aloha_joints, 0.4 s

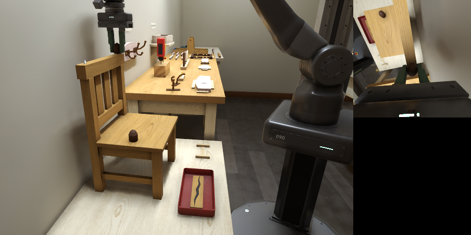R joints 63 55 34 0 91 97, 309 -642 441, 0 0 -100, 33 -94 0, 27. Torso joints 457. Base. Camera 942 35 531, -78 -51 -37, -56 83 1
[1.104, 0.952, 0.597, -0.003, 1.588, 1.701, 0.25, 0.457, 0.000, 0.000, 0.000]

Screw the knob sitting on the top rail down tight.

[1.105, 0.953, 0.596, 0.001, 1.588, 0.906, 0.38, 0.457, 0.000, 0.000, 0.000]
